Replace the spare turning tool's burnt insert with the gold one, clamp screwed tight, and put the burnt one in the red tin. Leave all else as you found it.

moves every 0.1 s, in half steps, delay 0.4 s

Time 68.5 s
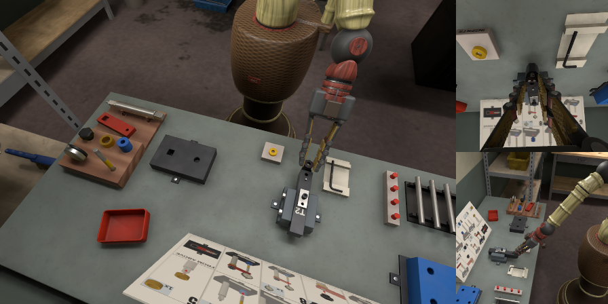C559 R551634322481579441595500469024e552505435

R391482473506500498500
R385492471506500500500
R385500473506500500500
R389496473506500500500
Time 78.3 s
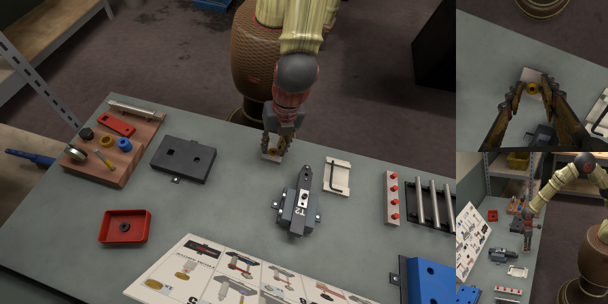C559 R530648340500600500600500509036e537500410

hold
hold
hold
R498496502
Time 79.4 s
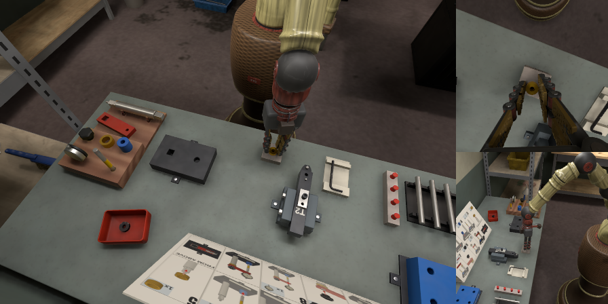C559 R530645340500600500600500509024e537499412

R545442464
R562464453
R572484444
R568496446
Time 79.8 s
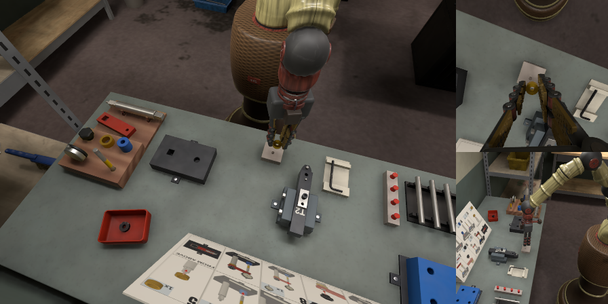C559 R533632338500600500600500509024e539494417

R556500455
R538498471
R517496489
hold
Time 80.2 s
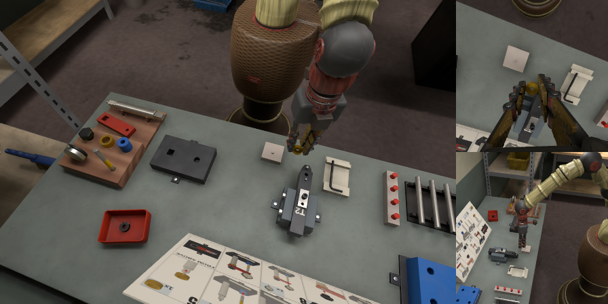C559 R546628327499600501600501509024e545497412

hold
hold
R500518502
R500536502
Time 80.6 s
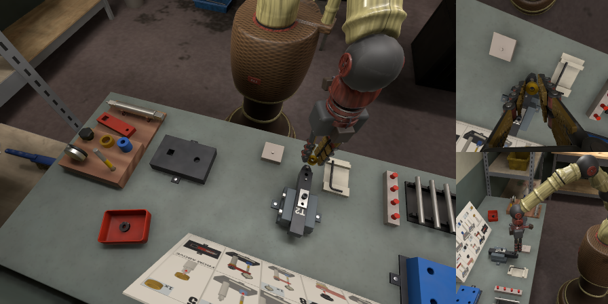C559 R551629322500600500600500509024e547499410

R500544504500502498500
R500532502
R498520504
R498512504
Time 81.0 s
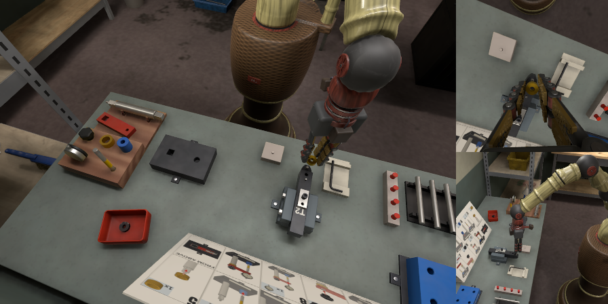C559 R551632323500600500600500509024e547501408

R498508504
R498512502
R498508500
hold
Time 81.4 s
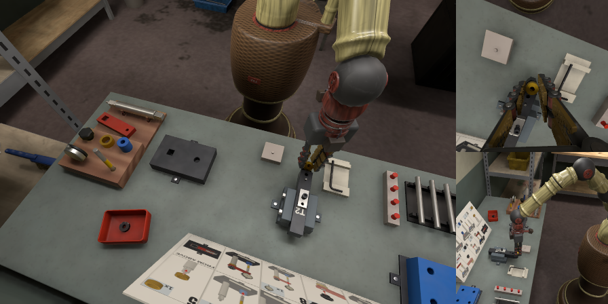C559 R551638322501600500600499508024e547503406

hold
R500498502498500500510
R500498502500500500509
hold
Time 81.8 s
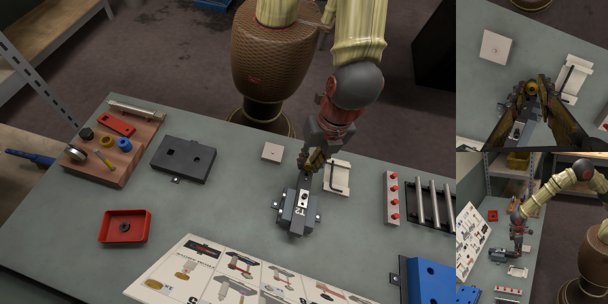C559 R551640323501600500600499508024e547504405

hold
hold
hold
hold
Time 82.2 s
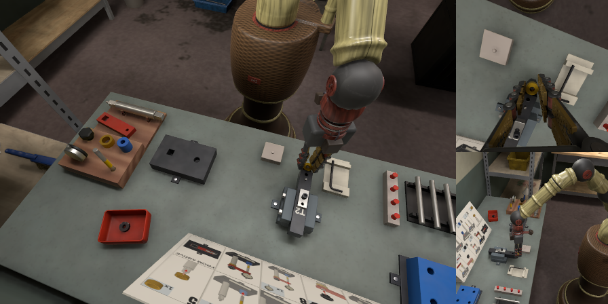C559 R551640323500600501600499508024e547505405

hold
hold
R498496502
hold
hold
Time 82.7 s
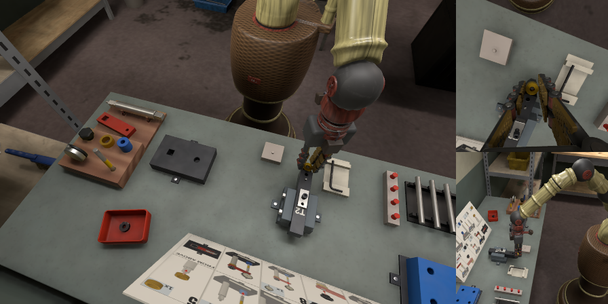C559 R551640323500600500600500508031e547505405

hold
hold
R498494502
R498482502
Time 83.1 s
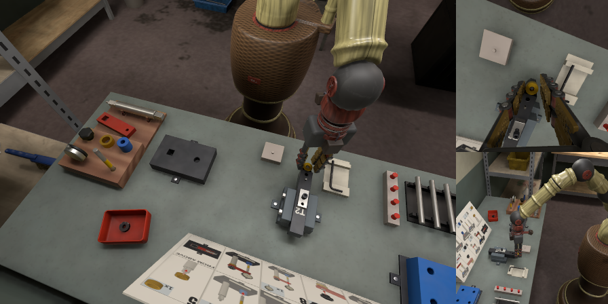C559 R551640322501600500600499508033e547505405

R498468502
R498452494498506500500
R495446484500512500500
R487452461500524500500
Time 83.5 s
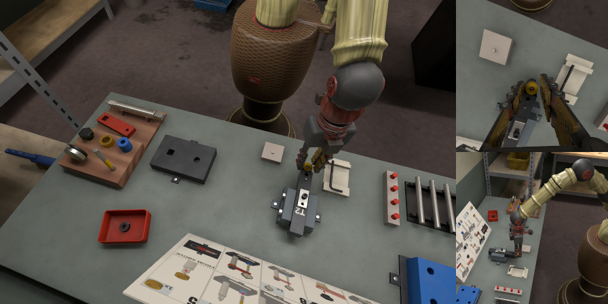C559 R551639322501600500600499508033e547504405

R481468441500534500500
R475486422500542500500
R475496416500544500500
R478500424500534500500
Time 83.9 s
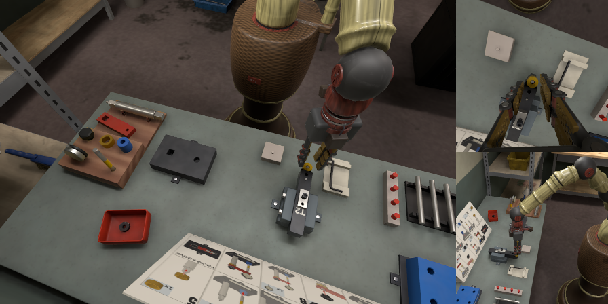C559 R550632321500600500600500504033e547502408

R481500441500520500500
R489496469498508500500
hold
R500494504
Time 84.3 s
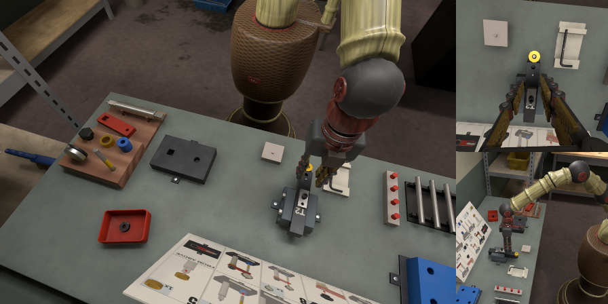C559 R545629304501600501597500474033e544512397

hold
hold
hold
R498498502
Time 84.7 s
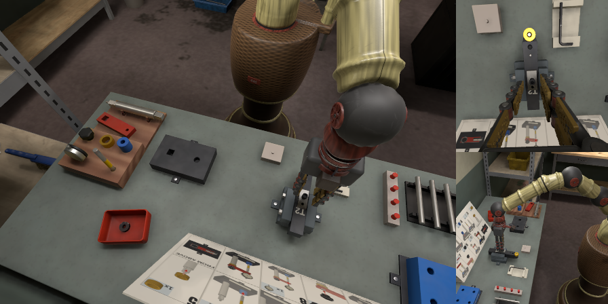C559 R543629298501600501595500469033e543515395

R498498502
hold
hold
hold
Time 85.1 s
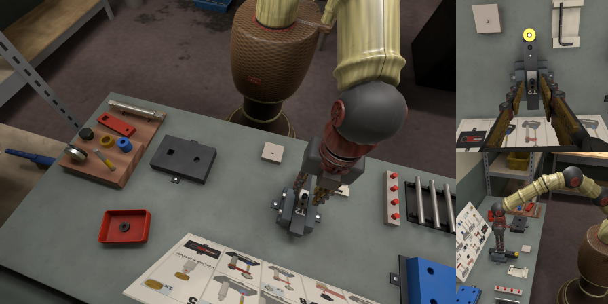C559 R543629298500600500595500469033e544515395

R500512504
R500528504
R500532504
R500522502
R498514502
R499512506
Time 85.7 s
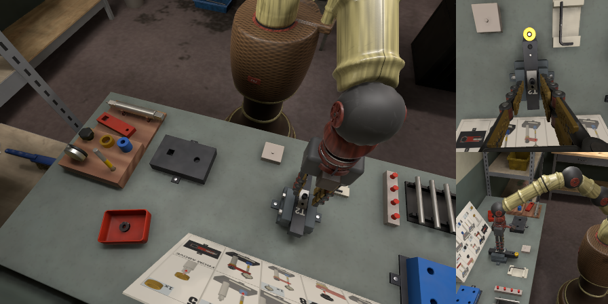C559 R543631298500600500595500469033e544517394

hold
hold
hold
hold
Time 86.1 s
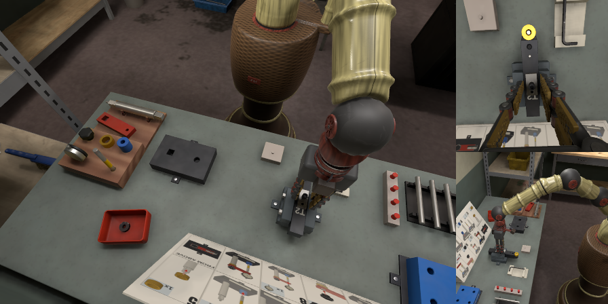C559 R543636298500600500595500469033e544519392

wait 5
R500494504500500500484
hold
hold
R498496502
hold
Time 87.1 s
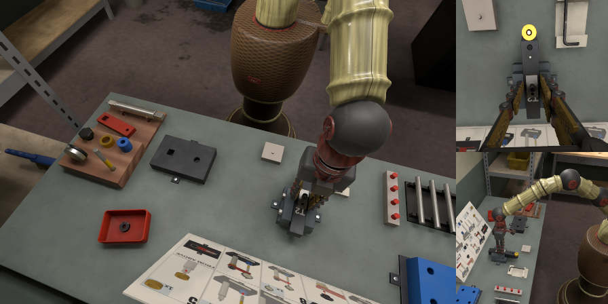C559 R543637298500600500595500469033e544519392

hold
hold
hold
hold
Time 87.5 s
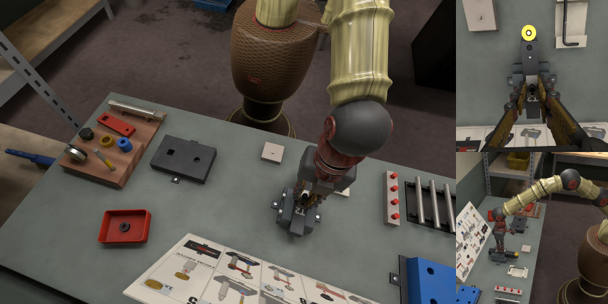C559 R543637298500600500595500469021e544519392

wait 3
R498490504
R498480504
R501472510
R506472522
R512480543
R517488563
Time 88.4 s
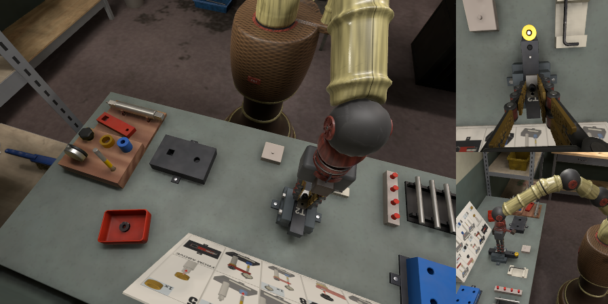C559 R543636298500600500595500469021e544518393

R520496573
R520498571
R514498551
R506498528
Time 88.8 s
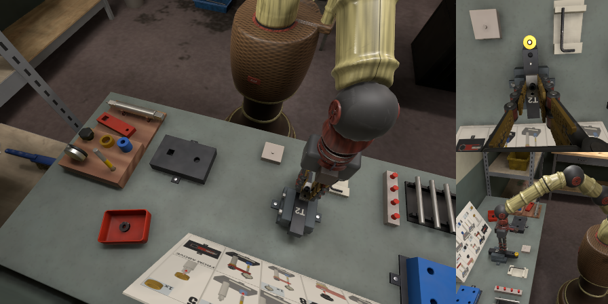C559 R546632305500600500595500469021e545511398

hold
hold
hold
hold
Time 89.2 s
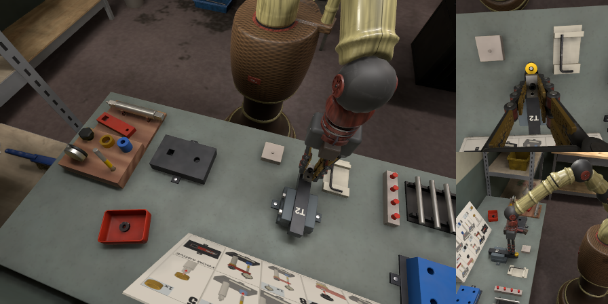C559 R549633315500600500595500469021e546505404

R500502504
R500510504
R500512502
R498508502
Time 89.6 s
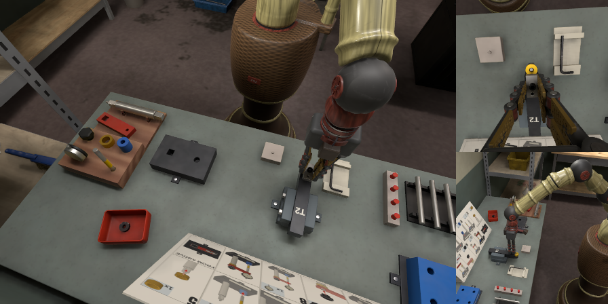C559 R549633315500600500595500469021e546506404

R498506502
R498508504
R498506502
hold
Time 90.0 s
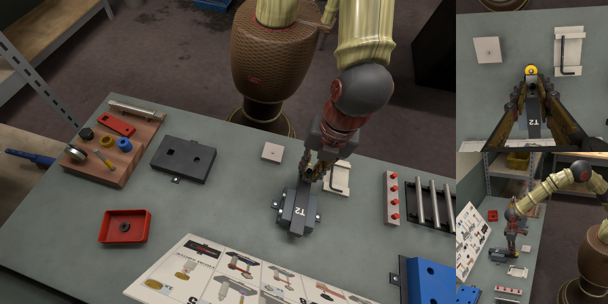C559 R549635315500600500595500469021e546507403

hold
R498498502498498500510
R498498502498498500507
hold
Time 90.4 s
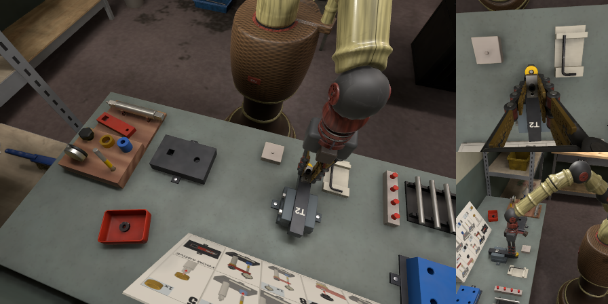C559 R549637315500600500595500469021e546507402

hold
hold
hold
R500494504
hold
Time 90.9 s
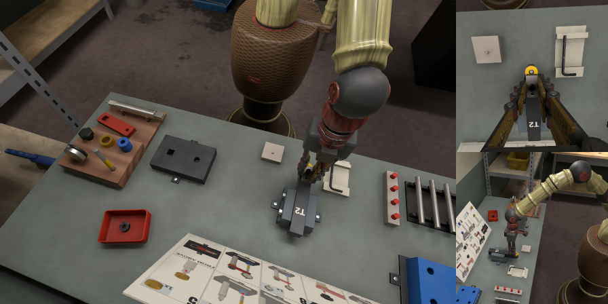C559 R549637315500600500595500470023e546507402

hold
hold
hold
hold
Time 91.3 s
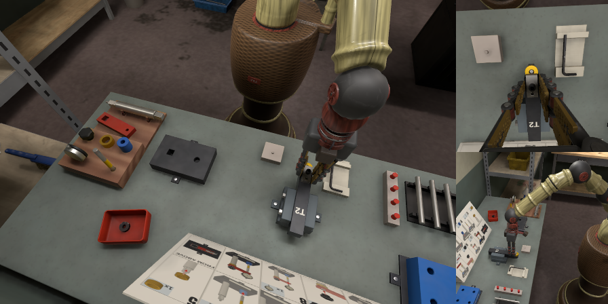C559 R549637315500600500595500470028e546507402

R498488504500502500500
R498474504
R500470504
R500480504
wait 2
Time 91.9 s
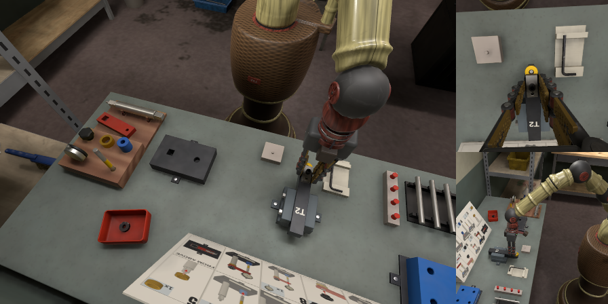C559 R549635315500600500595500469028e546506403

hold
R498496502500500500480
hold
hold
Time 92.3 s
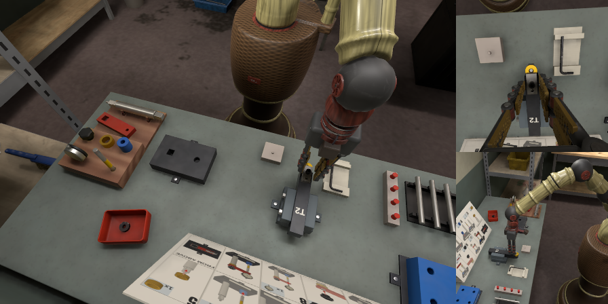C559 R549633315500600500595500469028e546506404

hold
hold
hold
hold
hold
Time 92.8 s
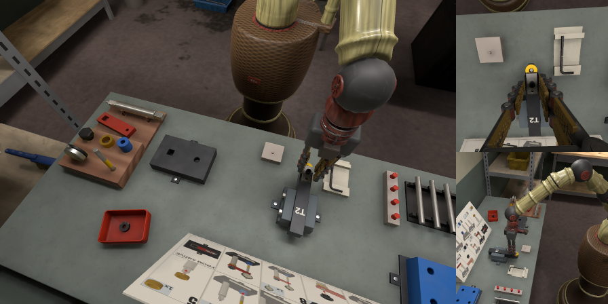C559 R549633315500600500595500469027e546506404

hold
hold
R500496502500508500500
R500496502500542500500
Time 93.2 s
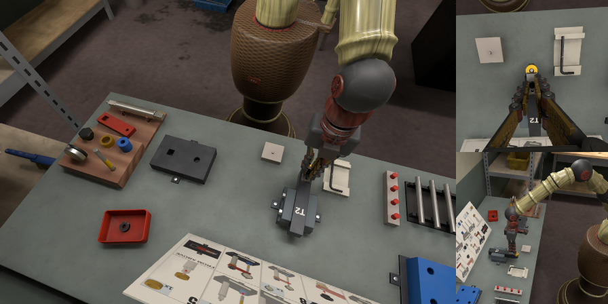C559 R549633315500600500595500469010e546506404

R500496502500580500500
R500498502500604500500
R500498502498610500500
R500498502498610500500
R500498502500610500500
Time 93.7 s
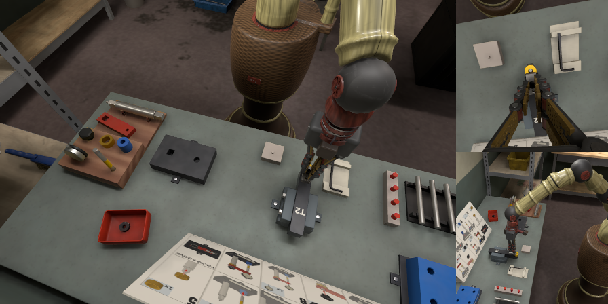C559 R549633315500600500584500445009e546506404

R500498502500610500500
R500498502500610500500
R498498502498608500500
R498498502498610500500
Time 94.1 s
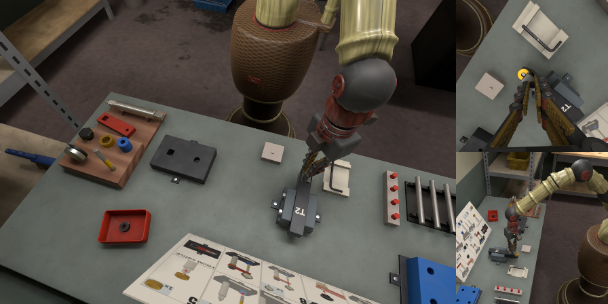C559 R549633315500600500524500403009e546506404

R498498502498610500500
R498496502500610500500
R498496502500608500500
R498496502500602500500
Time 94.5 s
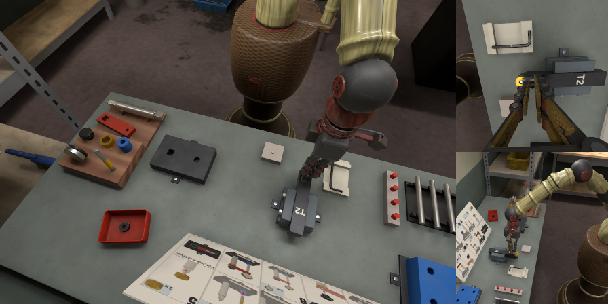C559 R549633315500600500461500408009e546506404

R498496502498568500500
hold
hold
hold
